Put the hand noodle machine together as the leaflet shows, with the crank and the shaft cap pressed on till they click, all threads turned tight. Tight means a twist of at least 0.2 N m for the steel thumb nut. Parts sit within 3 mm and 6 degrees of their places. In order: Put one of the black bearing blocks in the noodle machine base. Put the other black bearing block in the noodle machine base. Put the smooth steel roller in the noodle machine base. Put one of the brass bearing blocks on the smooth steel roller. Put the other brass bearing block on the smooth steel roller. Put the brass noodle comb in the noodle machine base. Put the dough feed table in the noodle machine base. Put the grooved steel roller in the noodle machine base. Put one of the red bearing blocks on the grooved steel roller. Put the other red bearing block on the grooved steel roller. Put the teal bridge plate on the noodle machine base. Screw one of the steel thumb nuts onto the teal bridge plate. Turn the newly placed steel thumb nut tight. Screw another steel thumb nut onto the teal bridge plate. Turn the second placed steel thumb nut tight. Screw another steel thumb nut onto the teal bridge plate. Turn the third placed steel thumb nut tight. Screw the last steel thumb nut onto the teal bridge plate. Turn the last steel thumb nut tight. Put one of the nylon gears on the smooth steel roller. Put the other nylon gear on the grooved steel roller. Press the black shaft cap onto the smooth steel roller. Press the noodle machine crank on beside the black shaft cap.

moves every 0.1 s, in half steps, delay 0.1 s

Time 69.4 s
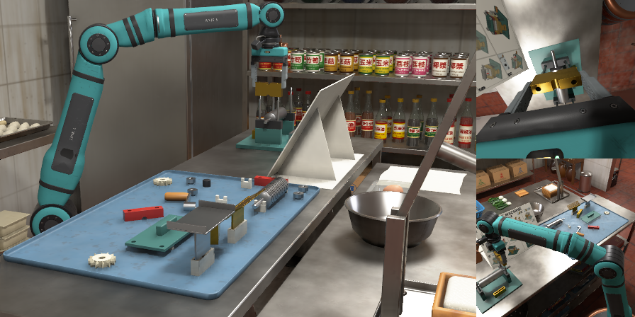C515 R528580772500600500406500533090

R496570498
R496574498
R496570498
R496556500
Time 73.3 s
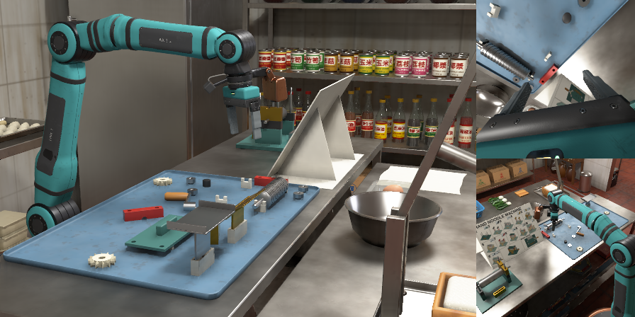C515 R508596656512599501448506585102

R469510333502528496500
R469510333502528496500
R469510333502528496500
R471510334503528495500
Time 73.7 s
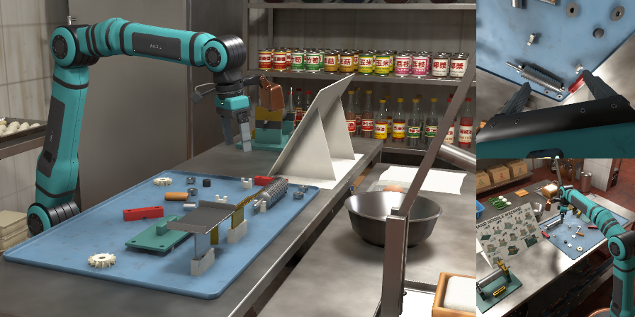C515 R503598629514599501462505592102

R471510334503528495500
R471510334503528495500
R470510336503528495500
R468510335503528495500
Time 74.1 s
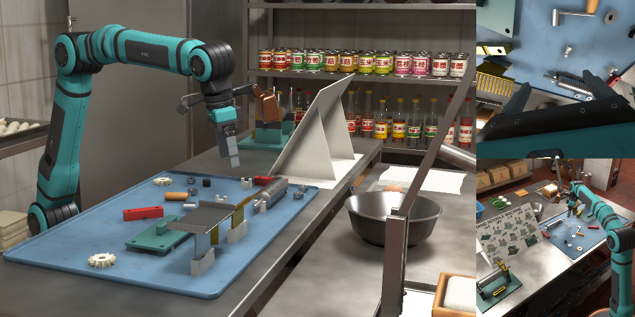C515 R498600602517598501478503597102

R469512338502528496503
R473518348504526497500
R476528368504522497500
R482540409
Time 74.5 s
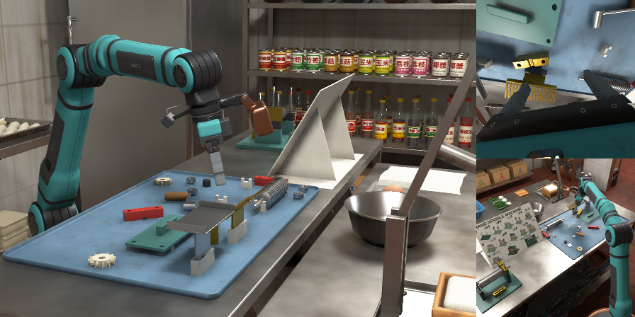C515 R494602576520598501493501600105

R489546452501508498500
R496536482498504499500
hold
hold
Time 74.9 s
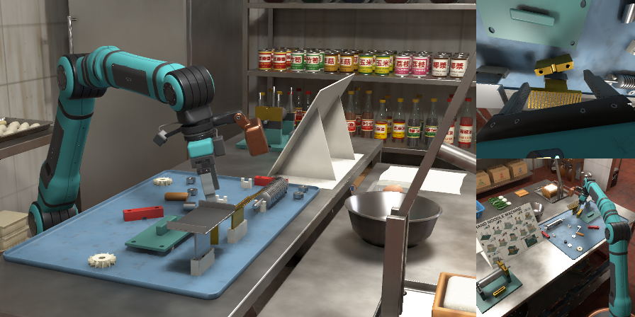C515 R492609564521598501500499600105

hold
hold
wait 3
R501496507
hold
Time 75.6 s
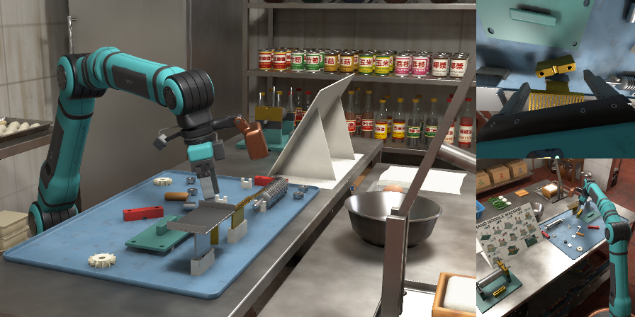C515 R492610563521598500500500600105

hold
hold
hold
R501514503
R501530503
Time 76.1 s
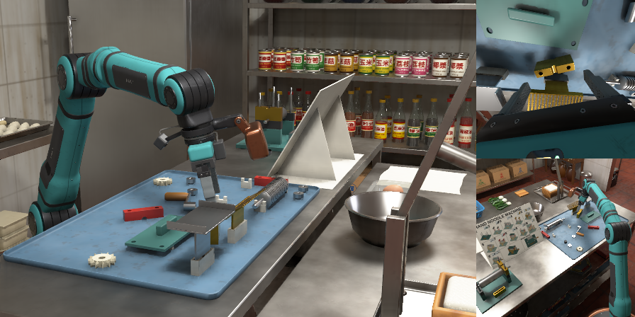C515 R492610564521598500500500600105

R500548504
R498556504
R498550504
R499540502
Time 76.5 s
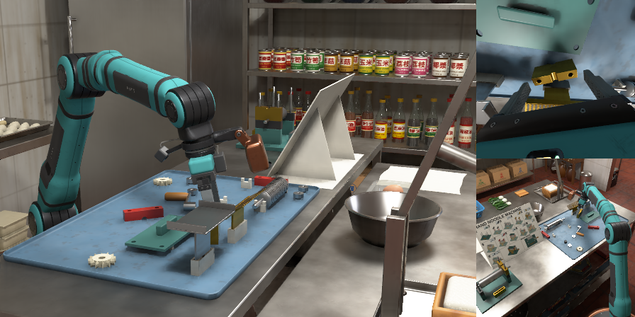C515 R492618564521598500500500600105

R499524502
hold
hold
R498498504500500500460
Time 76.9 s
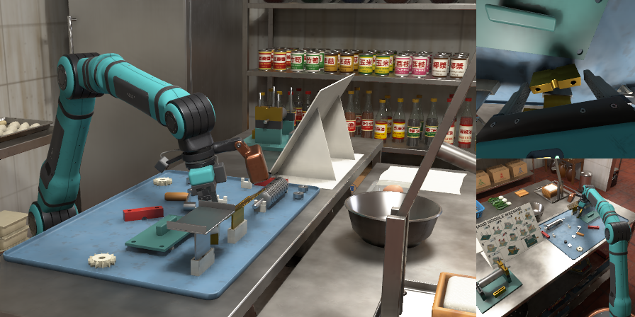C515 R492623564521598500500500600105

R498496504500500500460
R500496504500500500460
R500496504500500500490
R500496504500500500490
R500496504500500500490
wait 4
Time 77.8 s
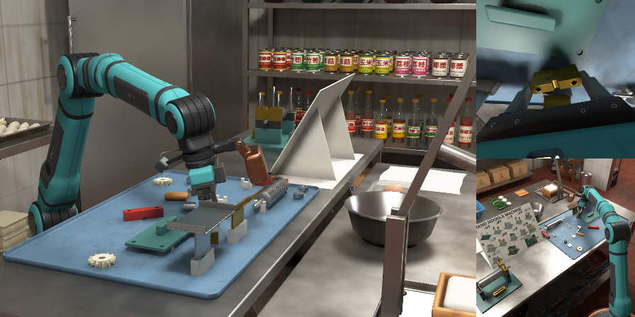C515 R492623564521598500500500600090

R500476504
R502454510
R506432541500494500500
R513424579498488499500
R522428619497482501500
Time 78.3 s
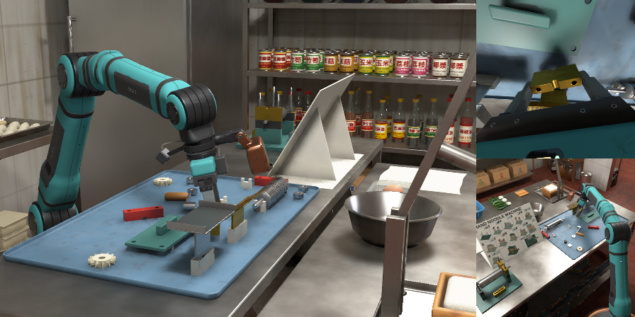C515 R493617567521598501499500600090

R527440644499480502500
R531450658499478502500
R531456662499478502500
R532458665499476502500
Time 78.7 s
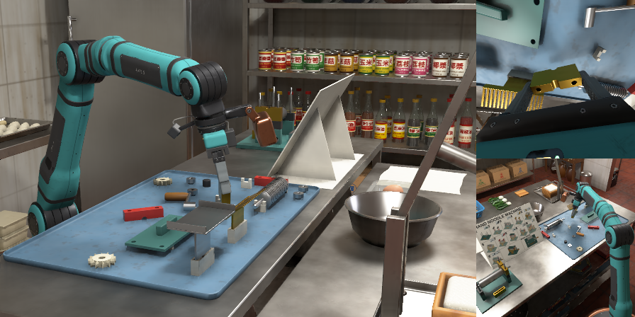C515 R497608590519598502487501599090

R531458667499476502500
R533458668502476501500
R533458668502476501500
R533458668502476501500
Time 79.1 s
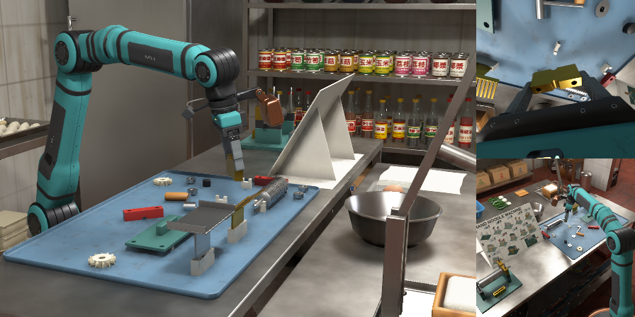C515 R503603616518598504474501597090

R531460667500476500500
R530460669500476500500
R531460667500476500500
R533460668502478501500
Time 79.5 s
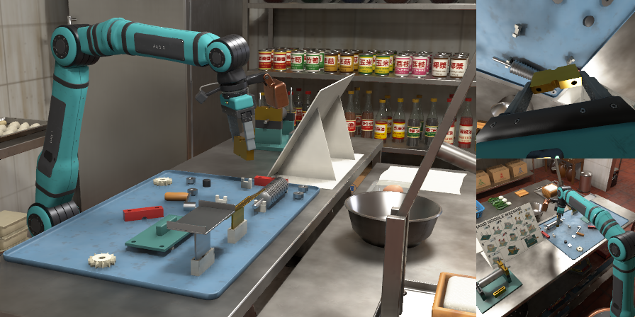C515 R508597643517598506461501592090

R533460668502478501500
R533460668502476501500
R531458667502476501500
R532458665500476500500
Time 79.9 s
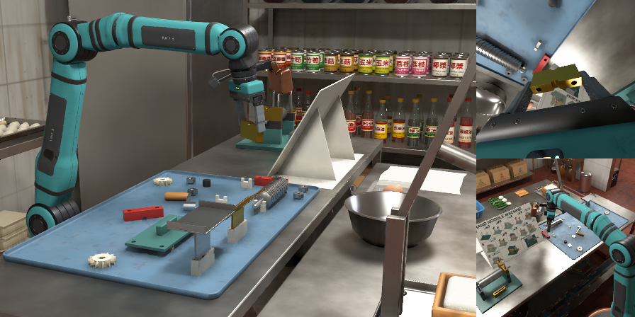C515 R513591670515599508449501586090

R532460665500476500500
R532460665503476499500
R531458667503476499500
R532458665503476499500
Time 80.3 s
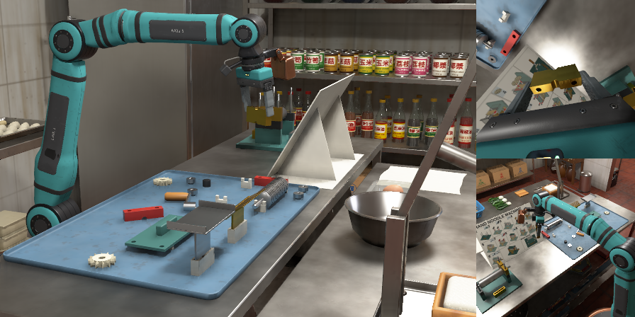C515 R518586697513599510438500579090

R532458665503476499500
R532460665503476499500
R532460665503476499500
R532460665503476499500
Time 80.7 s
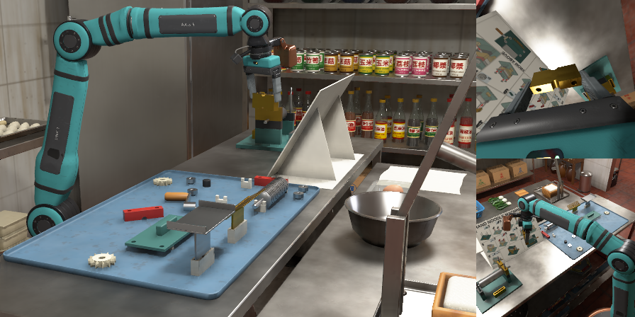C515 R524580723512599512428500570090

R532460665503476499500
R532460665503476499500
R532460665503476499500
R532458665503476499500
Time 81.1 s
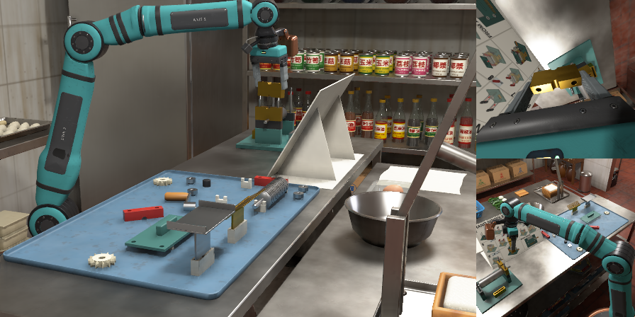C515 R529575750510598514420500559090

R532460665503476499500
R532460665504476497500
R532460665504476497500
R532460665504476497500
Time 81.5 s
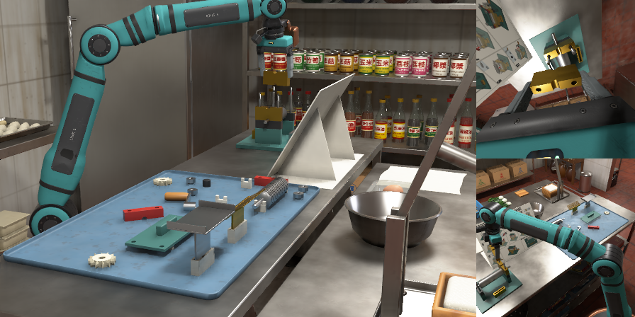C515 R534569777509598516412500548090

R531464662504478497500
R528490650503480499500
R523516629503482499500
R516542587503488499500
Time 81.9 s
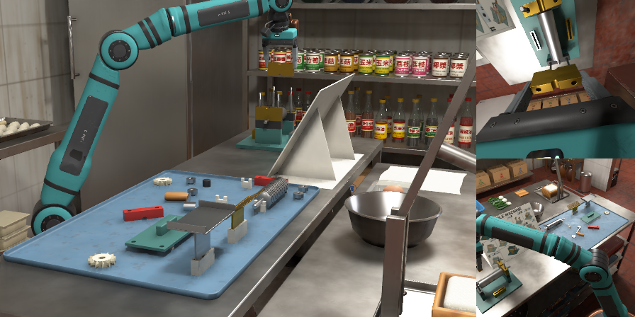C515 R539566802507598518407500537090

R507550547
R500536518
R498518504
hold
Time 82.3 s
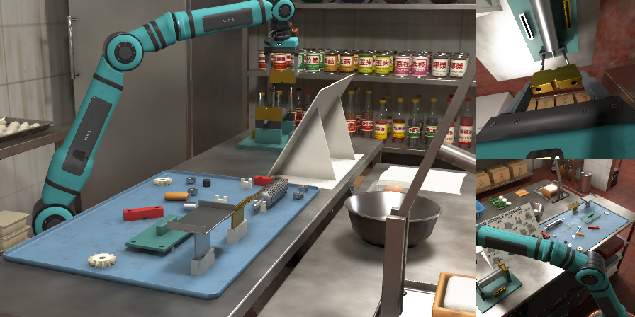C515 R541573811507598519406500533090

hold
hold
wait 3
R496492495
hold
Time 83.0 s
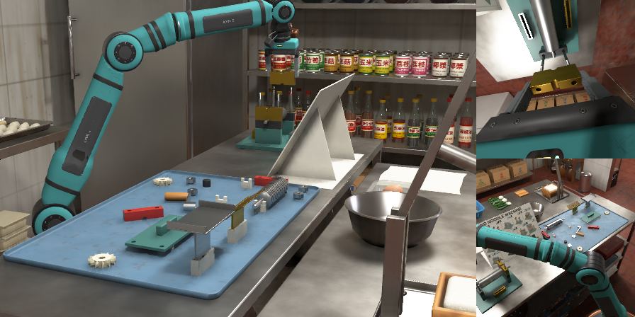C515 R541574811507598519406500533090

hold
hold
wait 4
R496500498
R496508498500498500500
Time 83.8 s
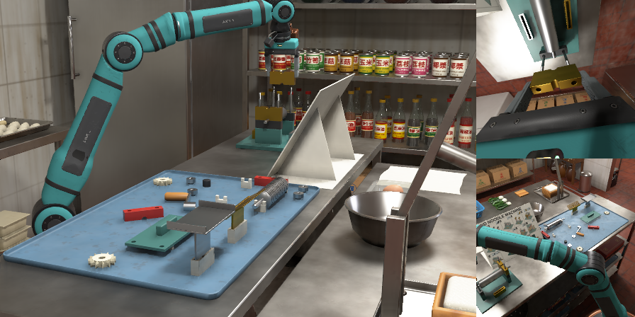C515 R541574810507598519406500533090

R496516498
R496518498
hold
hold
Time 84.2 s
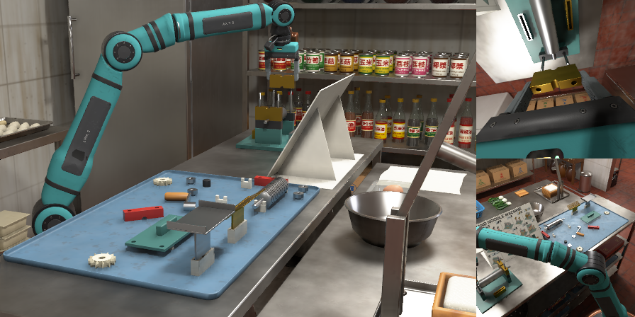C515 R541578810507598519405500532090

R496496498
hold
hold
R496512498
R496532498
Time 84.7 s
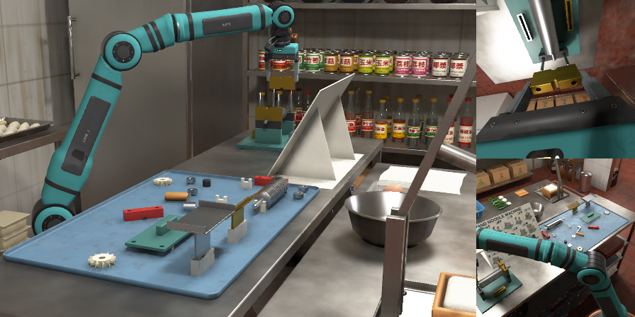C515 R541578810507598520405500532090

R496556498
R496570498
R496576498
R496572498
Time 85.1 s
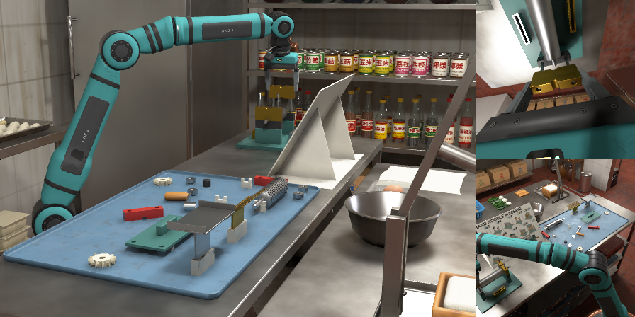C515 R541588810507598520405500532090

R496556500
R496540498
R496520498
hold
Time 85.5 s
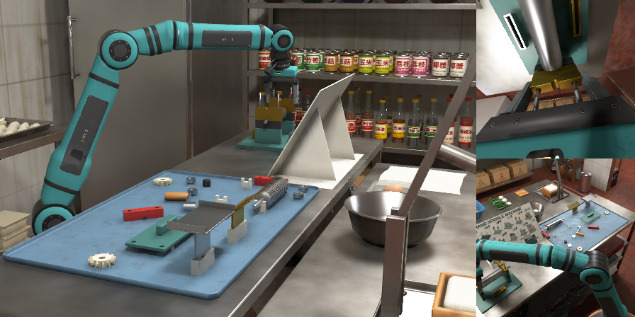C515 R541598810507598519405500532090

hold
hold
R497498501500500500510
R497498501500500500506
hold
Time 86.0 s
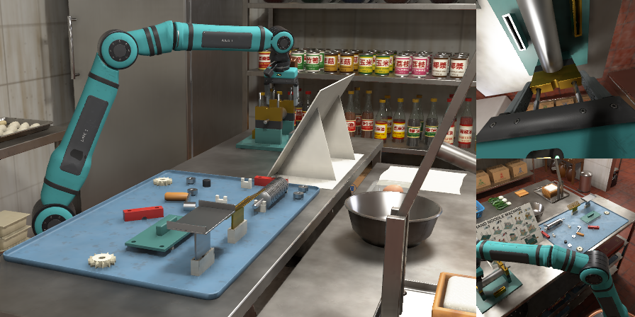C515 R541599810507598520405500532093

hold
hold
hold
R496478498
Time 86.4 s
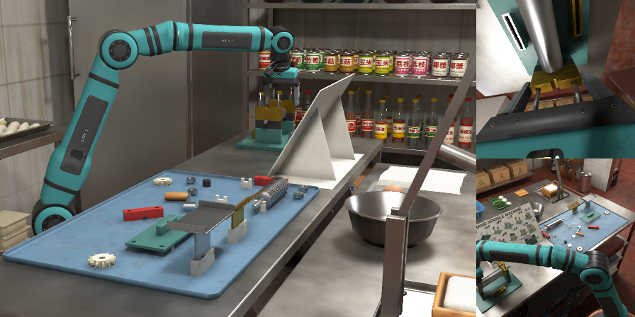C515 R541599810507598520405500532096

R496458498
R496434498
R496416498
R498402499
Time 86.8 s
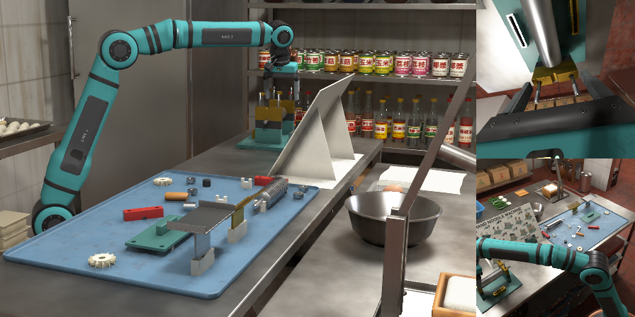C515 R541593810507598520405500533096

R498396499
R498406499
R496424498
R496452500
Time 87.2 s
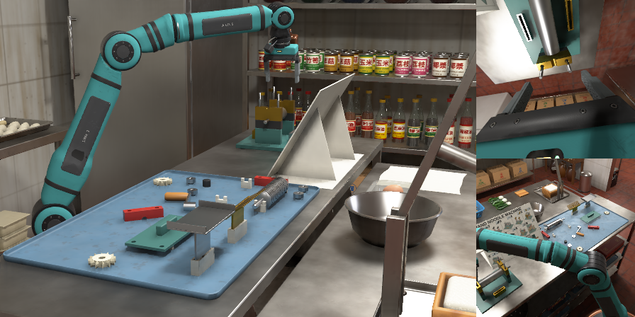C515 R541577810507598520405500532096

R496474500
hold
hold
hold
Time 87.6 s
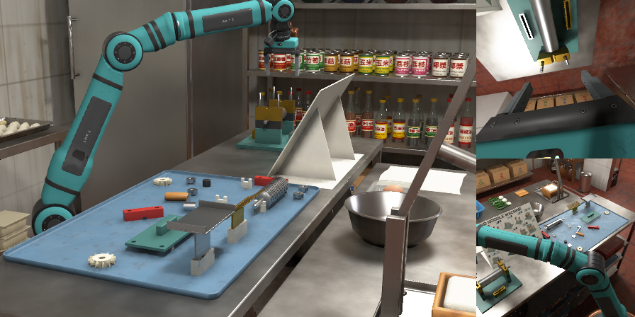C515 R541573810507598520405500532096

B503497500
B513489500
B525480500
B532474501
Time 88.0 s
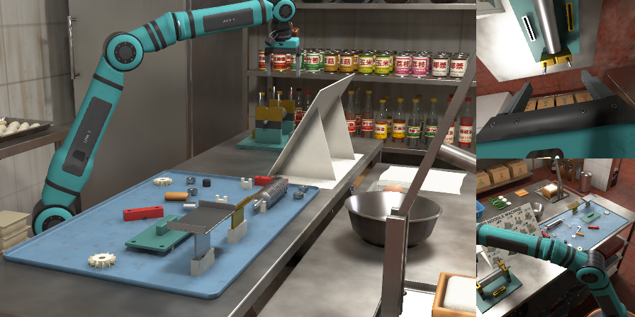C515 R542573807507598519405500532096

R499496497 B532474501
B525479500
B513489500
hold
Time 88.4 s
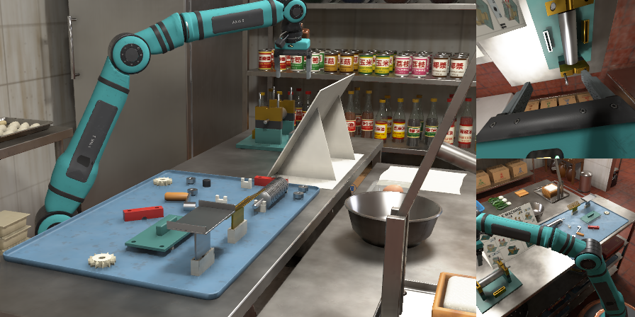C515 R549573792507598520405500532096

hold
hold
hold
R491500478500504500500
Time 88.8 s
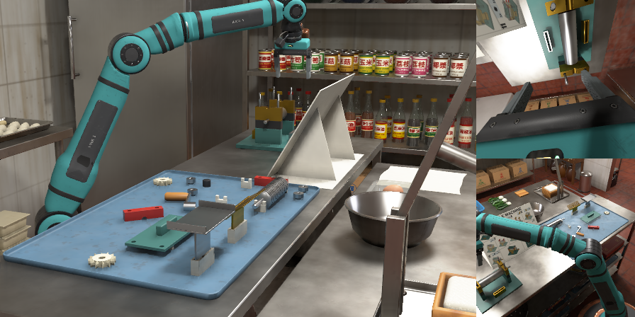C515 R549573792507598520405500532096

R485502454498510499500
R476506416498518499500
R470510383496524498497
R464516360496528498500
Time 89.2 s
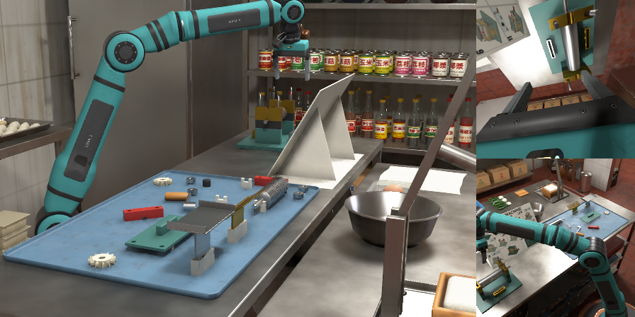C515 R547574784508598518408500538096

R459518344496532500500
R458518338496532498500
R457518336496534498500
R457518336495534497500
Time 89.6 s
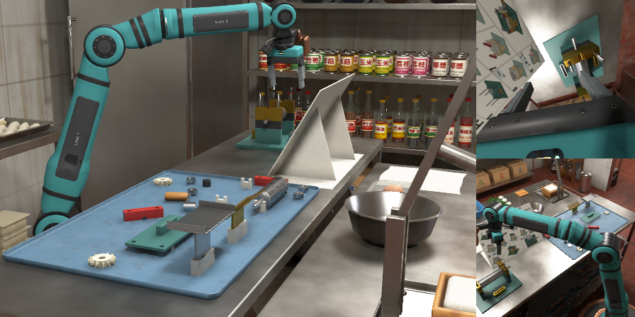C515 R541578759511598515416501554093

R458518337495534497496
R459518335495534497500
R459518335497534496500
R458518334497534496500
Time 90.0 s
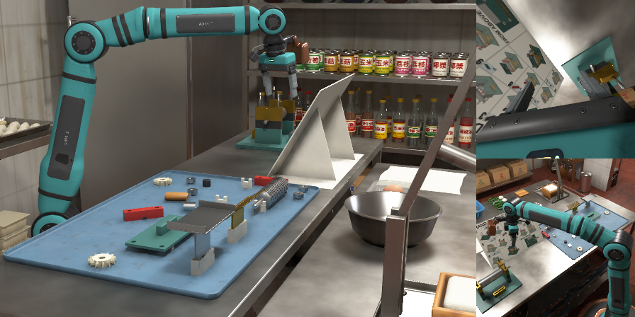C515 R535581733515598511427504569089

R458518334497534496500
R458518334497534496500
R458518334497534496496
R459518335497534496500
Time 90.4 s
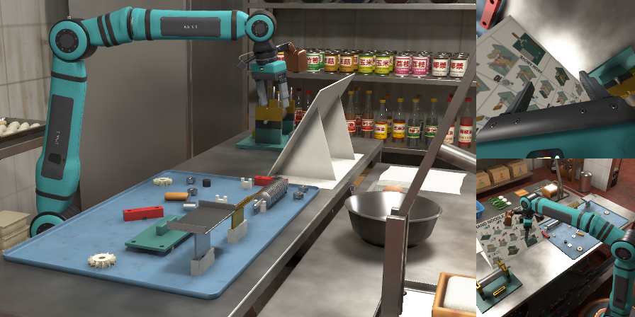C515 R529584706519598508442505581089

R458518334498534495495
R459518335497534494500
R458518334498534495500
R459518335498534495500
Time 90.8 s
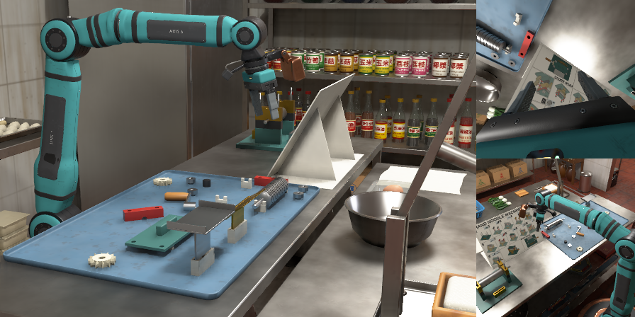C515 R522588680523597503458507591084

R459518335499534493500
R459518335499532493500
R459518335499532493496
R460518333499532493500
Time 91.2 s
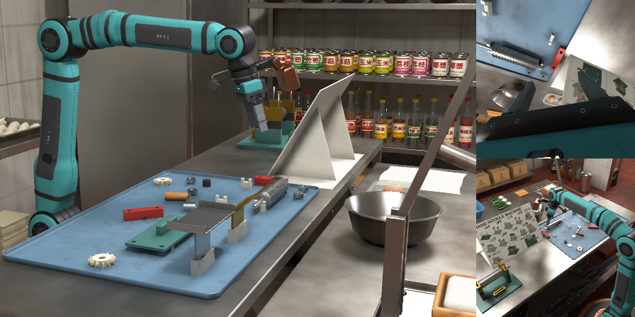C515 R516591653526596499476507597084

R459520335499534493500
R459518335500534491500
R459518335500534491500
R459518335500534491500
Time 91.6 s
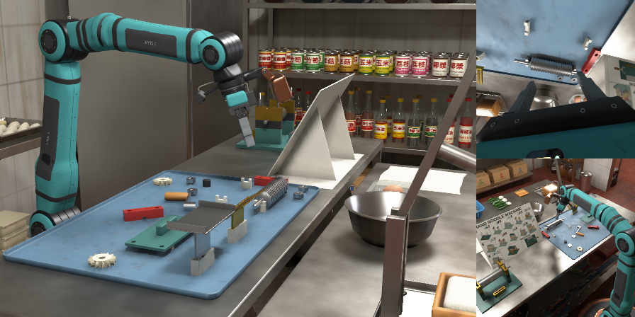C515 R510594626530595495495507600080

R461520336502532492496
R461518336503532490500
R461518336503532490500
R460518333503532490500
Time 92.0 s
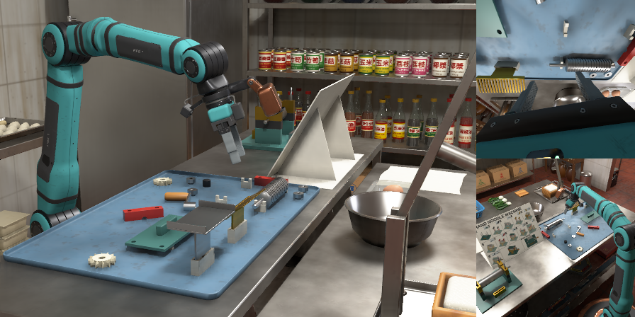C515 R504598600534594491513504599076

R461520336503532490500
R467526346503530490500
R475534365502526492500
R493542404501518494500
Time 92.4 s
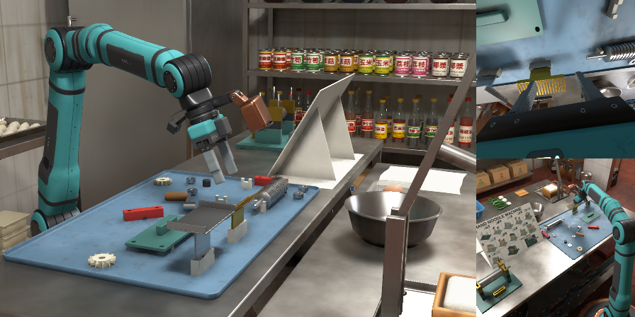C515 R498602574537592488531501595076

R507544443
R510532476
R506516492498502499500
R503504499
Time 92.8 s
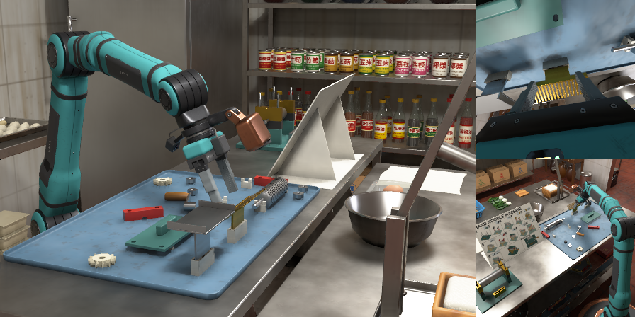C515 R498609564538592486536499593076

hold
hold
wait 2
R502498505
hold
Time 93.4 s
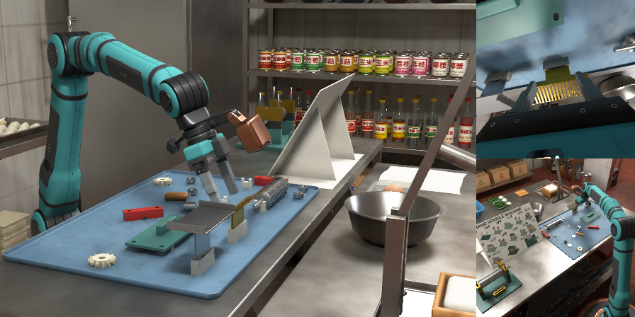C515 R498609564538591485537500593076

hold
R500496504
hold
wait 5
R504512500
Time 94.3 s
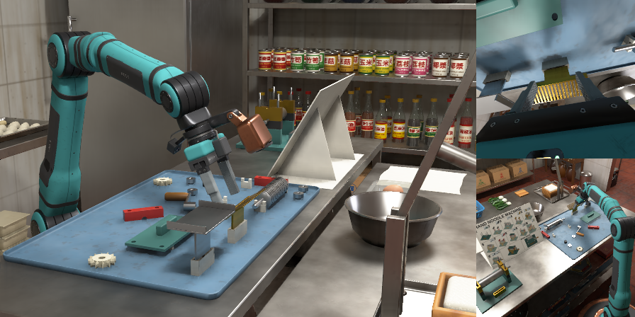C515 R499609564538591485537500593076

R512528499500502500500
R518544496
R521550495
R518546496
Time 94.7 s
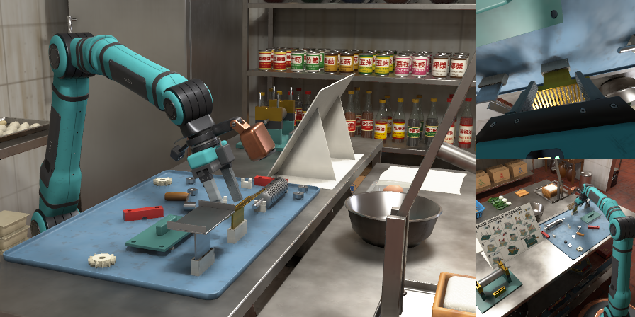C515 R501614563538591485537499593076

R515536497
R510522498
hold
hold
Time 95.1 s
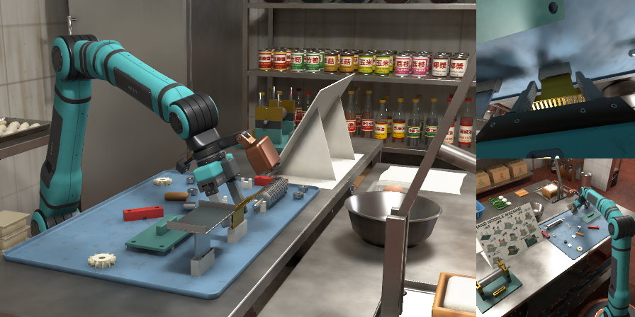C515 R503620563538591485537499593076

R499496502498500499460
R499496502498500499460
R498496504498500499460
R499496502500500500490
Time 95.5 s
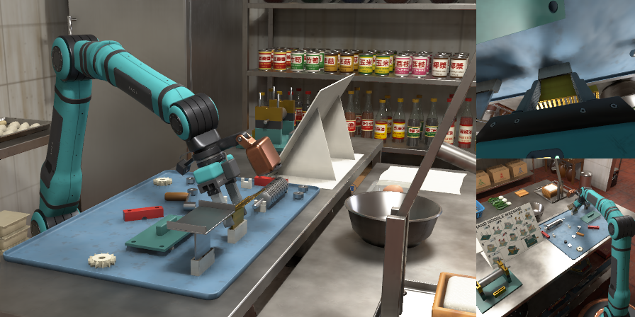C515 R503620563538591485537500593059

R499496502500500500490
R499496502500500500490
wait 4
R499478502
R499458502
R498438504
